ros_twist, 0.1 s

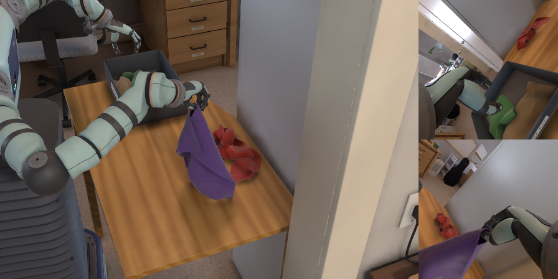R 562 -259 1101, 30 19 -94, 79 50 35, 0, tips 14 36 103, 18 45 105, 4 44 104. L 415 228 1013, 9 0 -100, -99 9 -9, 44, tips 13 -11 104, 18 -68 106, 3 -68 106. Base. Camera 367 -1332 1877, 16 76 -63, 98 -20 0

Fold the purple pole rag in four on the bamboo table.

right_twist: {linear: {x: -0.077, y: 0.105, z: 0.106}, angular: {x: -0.12, y: 0.20, z: -0.06}}
right_gripper: {position: 0.000}
right_thumb: {thumb_x: 0.000, thumb_y: 0.000, thumb_z: 0.000}
right_index: {index_x: 0.000, index_y: 0.000, index_z: 0.000}
right_middle: {middle_x: 0.000, middle_y: 0.000, middle_z: 0.000}
left_twist: {linear: {x: 0.000, y: 0.000, z: 0.000}, angular: {x: 0.00, y: 0.00, z: 0.00}}
left_gripper: {position: 0.044}
left_thumb: {thumb_x: 0.000, thumb_y: 0.000, thumb_z: 0.000}
left_index: {index_x: 0.000, index_y: 0.000, index_z: 0.000}
left_middle: {middle_x: 0.000, middle_y: 0.000, middle_z: 0.000}
cmd_vel: {linear: {x: 0.000, y: 0.000}, angular: {z: 0.00}}
